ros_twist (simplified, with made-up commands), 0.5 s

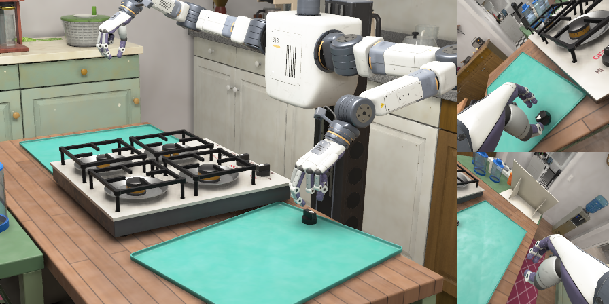R 529 -398 264, 0 0 -100, 100 0 0, 21, tips 15 28 124, 24 65 125, 6 65 125, -10 41 65, -21 39 60. L 439 537 64, 0 0 -100, -100 0 0, 40, tips 15 -19 125, 24 -74 125, 7 -74 125, -10 -40 66, -21 -39 59. Base. Camera 1366 1689 628, -50 -81 -30, -85 52 1

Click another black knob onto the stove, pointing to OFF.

right_twist: {linear: {x: 0.000, y: 0.000, z: 0.000}, angular: {x: 0.00, y: 0.00, z: 0.00}}
right_gripper: {position: 0.021}
right_thumb: {thumb_x: 0.000, thumb_y: 0.000, thumb_z: 0.000}
right_index: {index_x: 0.000, index_y: 0.000, index_z: 0.000}
right_middle: {middle_x: 0.000, middle_y: 0.000, middle_z: 0.000}
right_ring: {ring_x: 0.000, ring_y: 0.000, ring_z: 0.000}
right_little: {little_x: 0.000, little_y: 0.000, little_z: 0.000}
left_twist: {linear: {x: 0.003, y: 0.002, z: -0.028}, angular: {x: 0.00, y: 0.00, z: 0.00}}
left_gripper: {position: 0.027}
left_thumb: {thumb_x: 0.000, thumb_y: -0.017, thumb_z: 0.000}
left_index: {index_x: 0.000, index_y: 0.012, index_z: 0.000}
left_middle: {middle_x: 0.000, middle_y: 0.015, middle_z: 0.000}
left_ring: {ring_x: 0.000, ring_y: 0.000, ring_z: 0.000}
left_little: {little_x: 0.000, little_y: 0.000, little_z: 0.000}
cmd_vel: {linear: {x: 0.000, y: 0.000}, angular: {z: 0.000}}
